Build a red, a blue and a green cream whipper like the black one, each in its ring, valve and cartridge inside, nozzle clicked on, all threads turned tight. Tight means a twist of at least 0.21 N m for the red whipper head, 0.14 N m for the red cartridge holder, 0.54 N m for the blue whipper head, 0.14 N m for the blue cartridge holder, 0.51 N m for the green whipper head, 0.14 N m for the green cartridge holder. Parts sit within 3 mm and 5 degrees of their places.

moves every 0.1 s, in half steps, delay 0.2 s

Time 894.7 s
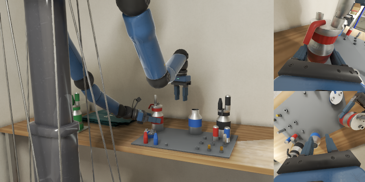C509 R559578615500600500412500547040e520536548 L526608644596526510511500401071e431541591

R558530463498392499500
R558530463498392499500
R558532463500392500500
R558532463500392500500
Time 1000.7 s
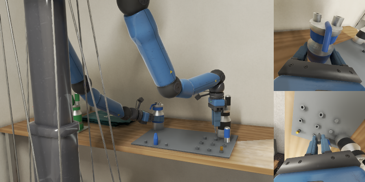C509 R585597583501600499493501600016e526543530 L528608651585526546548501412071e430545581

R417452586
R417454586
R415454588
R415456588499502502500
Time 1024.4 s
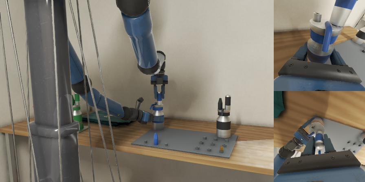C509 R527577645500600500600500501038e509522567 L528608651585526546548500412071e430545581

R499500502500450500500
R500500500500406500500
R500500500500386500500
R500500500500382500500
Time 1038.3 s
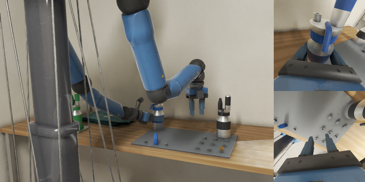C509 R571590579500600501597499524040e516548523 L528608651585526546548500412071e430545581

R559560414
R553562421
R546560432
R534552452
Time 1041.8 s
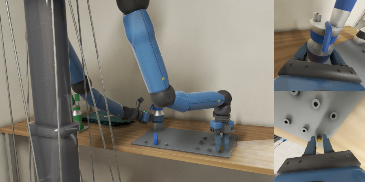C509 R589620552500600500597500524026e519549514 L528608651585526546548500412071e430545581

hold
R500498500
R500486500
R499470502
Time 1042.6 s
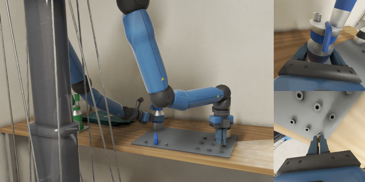C509 R587611555500600500597500524011e518549514 L528608651585526547548500412071e430545581

R449428586
R451430590
R452430594502502501500
R458432596503502500500
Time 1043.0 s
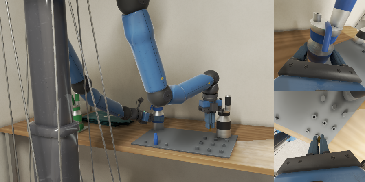C509 R577595573500600500597500524011e517548520 L528608651585526546548500412071e430545581

R464432599
R467432601504500498500
R473432604505500497500
R479434603504500498500
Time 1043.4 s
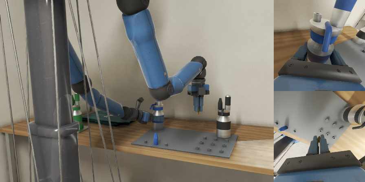C509 R569580595501600502597498523011e520543533 L528608651585526546548500412071e430545581

R483434605504502498500
R487434606
R489434607502500501500
R490438606499500504500
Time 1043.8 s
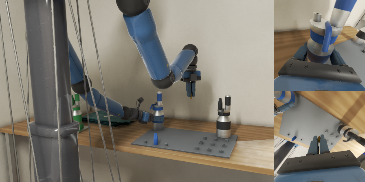C509 R565566618503600504598496522011e524532550 L528608651585526546548500412071e430545581

R488444601497500503500
R487448597496500502500
R482460585496500502500
R474474570
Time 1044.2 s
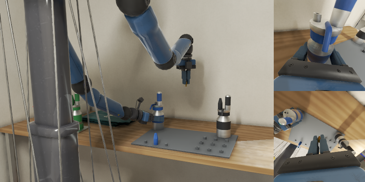C509 R563553641500600501598499522011e528511570 L528608651585526546548500412071e430545581

R469484563
R457496555
R426518542
R401544525500502500500
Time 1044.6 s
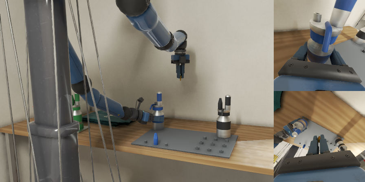C509 R553550656500600500598500522011e526492581 L528608651585526546548500412071e430545581

R396560507
R403570490
R416574480
R433570479
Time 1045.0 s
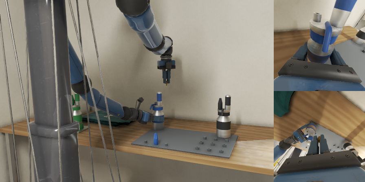C509 R534562658500600500598500521011e514502580 L527608651585526546548500412071e430545581

R455558485
R474548490
R487538497
R496528499
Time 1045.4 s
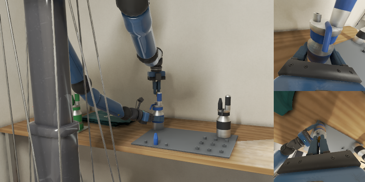C509 R523575655500600500598500521011e508511576 L527608651585526546548500412071e430545581

R500512500
hold
hold
R501500498
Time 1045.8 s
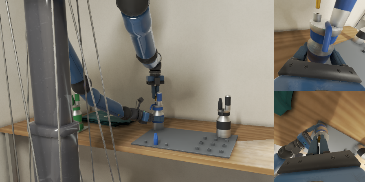C509 R522579655500600500598500521011e508511576 L527608651585526546548500412071e430545581

R501504498
R501506498
R501506498
R501508498
R498508499
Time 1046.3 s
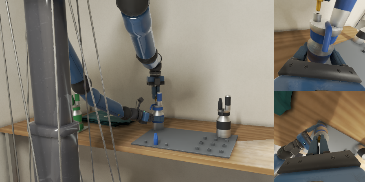C509 R522580654500600500598500521011e508511576 L527608651585526546548500412071e430545581

R500508500
R500510500
R500508500
R498508499
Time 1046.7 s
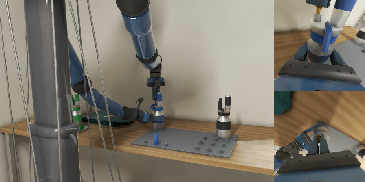C509 R522582654500600500598500521011e508511577 L527608651585526546548500412071e430545581

R500506500
hold
R500500500
hold
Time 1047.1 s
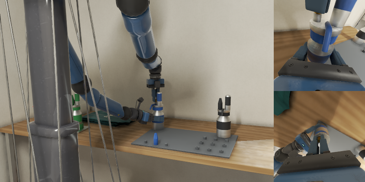C509 R522583654500600500598500521011e508510577 L527608651585526546548500412071e430545581

hold
R500500500500500500525
hold
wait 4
R501494498
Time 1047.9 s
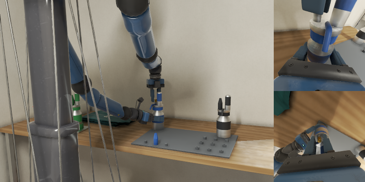C509 R522584654500600500598500521036e508510577 L527608651585526546548500412071e430545581

R501482498
R493470499
R474460496
R448456492
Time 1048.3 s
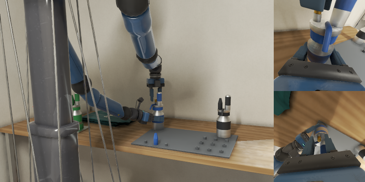C509 R522581654500600500598500521036e508512576 L527608651585526546548500412071e430545581

R420458486502502501500
R399464478503502500500
R391470463503502500500
R410480445504500501500
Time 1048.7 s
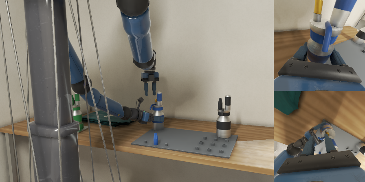C509 R509572652500600501598500520036e500520571 L527608651585526546548500412071e430545581

R456494422507500501500
R505506406510502501500
R546516402510502501500
R569526403506500500500
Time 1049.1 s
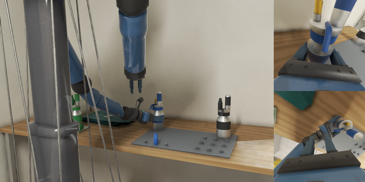C509 R494568639500600507598498520036e494535555 L527608651585526546548500412071e430545581

R574534406501500498500
R570542407498502499500
R562550405496502499500
R550558403493500499500
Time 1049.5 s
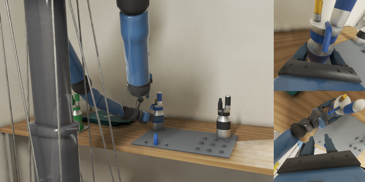C509 R507574617501599511598497519036e499547535 L527608651585526546548501412071e430545581

R535570403490500499500
R521578409490502499500
R510582424492502501500
R502580443493500502500
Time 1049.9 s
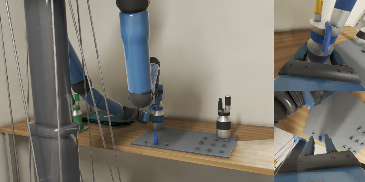C509 R516588596501600506598498518036e498552516 L527608651585526546548500412071e430545581

R499568467494500500500
R500550484496500499500
R500524494497500500500
R498506499
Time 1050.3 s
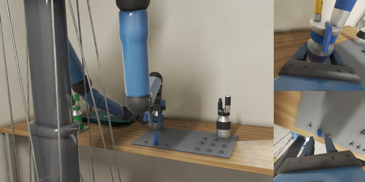C509 R517604586500600501598500518036e496553508 L527608651585526546548500412071e430545581

hold
hold
R501514498
R501530498
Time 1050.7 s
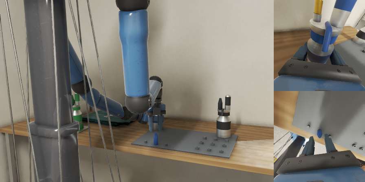C509 R517606585500600500598500518036e496553508 L527608651585526546548500412071e430545581

R501542498
R501546498
R500542500
R500534500
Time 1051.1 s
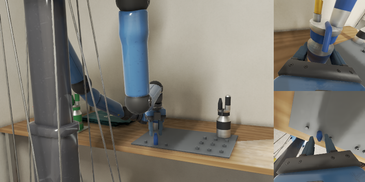C509 R517615585500600500598500518036e496553508 L527608651585526546548500412071e430545581

R500526500
R500518500
R500510500
hold
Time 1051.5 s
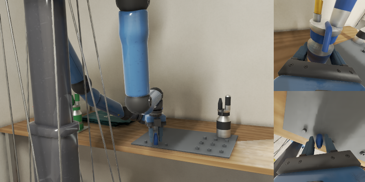C509 R517621585500600500598500518036e496553508 L527608651585526546548500412071e430545581

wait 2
R500498500500500500475
hold
R500500500
hold
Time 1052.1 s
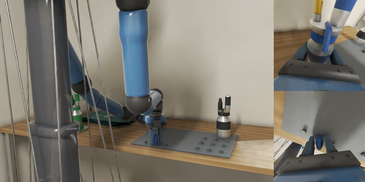C509 R517621585500600500598500518036e496553508 L527608651585526546548500412071e430545581

hold
hold
R500492500
R500478500
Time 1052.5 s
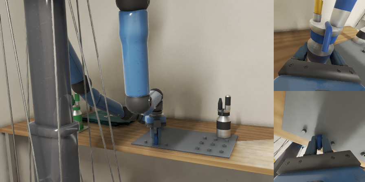C509 R517621585500600500598500518022e496553508 L527608651585526546548500412071e430545581

R502460501
R500442503
R501422517500500500500
R504404535503500500500
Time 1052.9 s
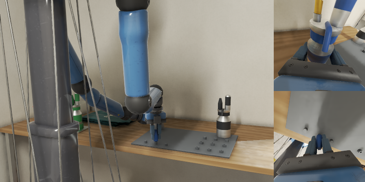C509 R517613585500600500598500518022e496553508 L527608651585526546548500412071e430545581

R504394554507500498500
R503394569511498496500
R505400579513498498500
R507404586515500498500
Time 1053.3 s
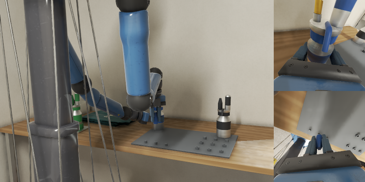C509 R518591596502600506598497518022e498552518 L527608651585526546548500412071e430545581

R506410593515500498500
R507418599513498498500
R506426603508498499500
R507432607
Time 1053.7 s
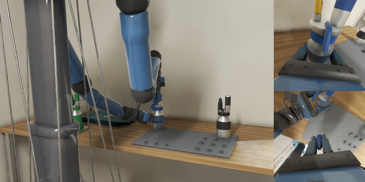C509 R520571617503599516598494518022e502546536 L527608651585526546548500412071e430545581

R507446610497498500500
R506466612492498501500
R505494600487500502500
R505528579487500502500
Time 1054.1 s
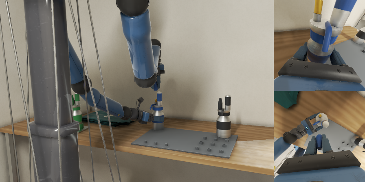C509 R521559641503599514598495520022e506531560 L527608651585526546548500412071e430545581

R502552558490498502500
R501560533490498502500
R501556511490500502500
R502546501
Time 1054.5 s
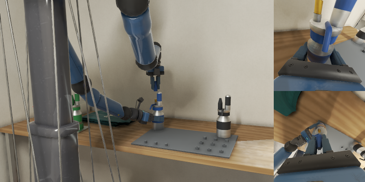C509 R522568654501600504598499521022e508515573 L527608651585526546548500412071e430545581

R501534498497500500500
R501520496
hold
hold
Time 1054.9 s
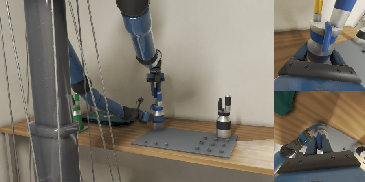C509 R522576654500600500598500521022e508512575 L527608651585526546548500412071e430545581

R500500500
hold
hold
R500504500
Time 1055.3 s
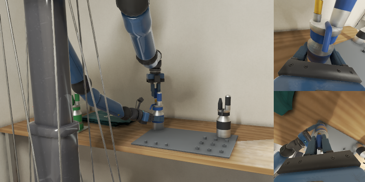C509 R522576654500600500598500521022e508512575 L527608651585526546548500412071e430545581

R498508499499500502500
R498514499
R500520500
R500522500
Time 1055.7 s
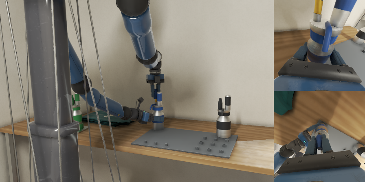C509 R522578654499600500598501521022e508511576 L527608651585526546548500412071e430545581

R500522500
R501518498
R500516500
R500516500
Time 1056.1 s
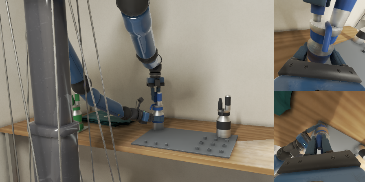C509 R522582654499600500598501521022e508510577 L527608651585526546548500412071e430545581

R500518500
R500520500
R500526500
R500528500
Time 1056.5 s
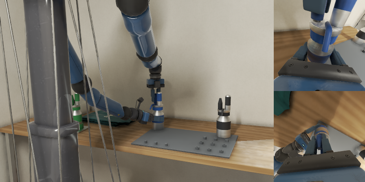C509 R522584654500600500598501521022e509508578 L527608651585526546548500412071e430545581

R500530497
R500530497
R500528497
R500518497
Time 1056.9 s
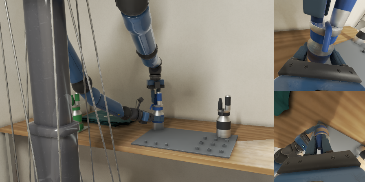C509 R522585655500600500598500521022e509506579 L527608652585526546548500412071e431544582

R500506497
R500500497
R500494497
hold
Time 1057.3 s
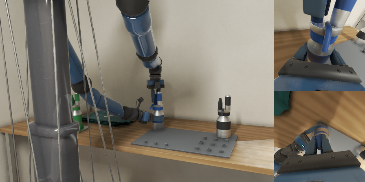C509 R522585654500600500598500521022e508509577 L527608651584526547548500412071e430545581

hold
R498498499500500500500
hold
hold
